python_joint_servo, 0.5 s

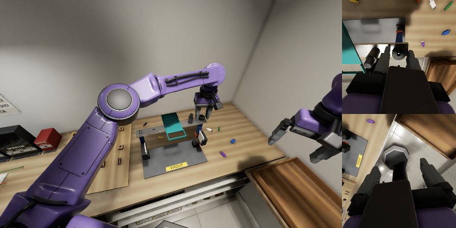R joints 157 63 47 115 80 120 -158, 407 -288 357, 0 0 -100, -34 -94 0, 94. L joints 113 -3 65 51 -23 -105 97, 582 -28 267, 0 0 -100, 27 -96 -1, 40. Torso joints 823. Base. Camera 131 19 684, 71 17 -69, 23 -97 0
right.servo_j([2.739, 1.102, 0.819, 2.010, 1.404, 2.090, -2.754])
right.gripper.move(0.094)
left.servo_j([1.976, -0.058, 1.141, 0.887, -0.400, -1.829, 1.689])
left.gripper.move(0.040)
torso.move(0.823)
base.move(0.000, 0.000, 0.000)

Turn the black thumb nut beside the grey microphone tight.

right.servo_j([2.741, 1.103, 0.818, 2.010, 1.403, 2.092, -2.755])
left.servo_j([2.096, -0.122, 0.892, 0.899, -0.180, -1.697, 2.759])
